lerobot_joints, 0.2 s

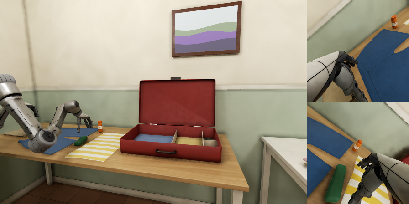R joints 0 36 -8 129 23 -84 27, 510 -368 126, 0 0 -100, 100 0 0, 104, tips 9 -10 133, 25 112 135, 7 113 135, -11 113 131. L joints 12 1 -27 139 -13 -115 23, 465 145 204, 0 0 -100, -100 0 0, 104, tips 9 10 133, 25 -112 135, 6 -113 135, -11 -113 131. Torso joints 814. Base. Camera -511 -1301 509, 94 31 -14, 31 -95 -2
{"right_j1.pos": -0.2, "right_j2.pos": 35.9, "right_j3.pos": -7.6, "right_j4.pos": 128.9, "right_j5.pos": 22.7, "right_j6.pos": -83.6, "right_j7.pos": 26.9, "right_grip.pos": 100, "right_thumb_x.pos": 8.8, "right_thumb_y.pos": -10.0, "right_thumb_z.pos": 133.1, "right_index_x.pos": 24.9, "right_index_y.pos": 112.2, "right_index_z.pos": 134.9, "right_middle_x.pos": 6.5, "right_middle_y.pos": 112.7, "right_middle_z.pos": 135.4, "right_ring_x.pos": -11.4, "right_ring_y.pos": 113.1, "right_ring_z.pos": 131.4, "left_j1.pos": 11.5, "left_j2.pos": 1.4, "left_j3.pos": -27.3, "left_j4.pos": 139.1, "left_j5.pos": -13.4, "left_j6.pos": -115.3, "left_j7.pos": 22.6, "left_grip.pos": 100, "left_thumb_x.pos": 8.8, "left_thumb_y.pos": 10.0, "left_thumb_z.pos": 133.1, "left_index_x.pos": 24.9, "left_index_y.pos": -112.4, "left_index_z.pos": 134.9, "left_middle_x.pos": 6.5, "left_middle_y.pos": -112.6, "left_middle_z.pos": 135.3, "left_ring_x.pos": -11.4, "left_ring_y.pos": -113.3, "left_ring_z.pos": 131.3, "t1.pos": 814.2, "forward.pos": 0.0, "left.pos": 0.0, "turn_left.pos": 0.0}

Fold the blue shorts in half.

{"right_j1.pos": -0.3, "right_j2.pos": 35.8, "right_j3.pos": -7.7, "right_j4.pos": 129.4, "right_j5.pos": 22.4, "right_j6.pos": -83.9, "right_j7.pos": 27.2, "right_grip.pos": 100, "right_thumb_x.pos": 8.8, "right_thumb_y.pos": -9.9, "right_thumb_z.pos": 133.1, "right_index_x.pos": 24.9, "right_index_y.pos": 112.2, "right_index_z.pos": 134.9, "right_middle_x.pos": 6.5, "right_middle_y.pos": 112.7, "right_middle_z.pos": 135.4, "right_ring_x.pos": -11.4, "right_ring_y.pos": 113.0, "right_ring_z.pos": 131.4, "left_j1.pos": 11.2, "left_j2.pos": 1.5, "left_j3.pos": -27.1, "left_j4.pos": 139.6, "left_j5.pos": -13.2, "left_j6.pos": -115.4, "left_j7.pos": 22.5, "left_grip.pos": 100, "left_thumb_x.pos": 8.8, "left_thumb_y.pos": 10.0, "left_thumb_z.pos": 133.1, "left_index_x.pos": 24.9, "left_index_y.pos": -112.4, "left_index_z.pos": 134.9, "left_middle_x.pos": 6.5, "left_middle_y.pos": -112.6, "left_middle_z.pos": 135.3, "left_ring_x.pos": -11.4, "left_ring_y.pos": -113.3, "left_ring_z.pos": 131.3, "t1.pos": 814.2, "forward.pos": 25.6, "left.pos": -27.0, "turn_left.pos": 0.8}
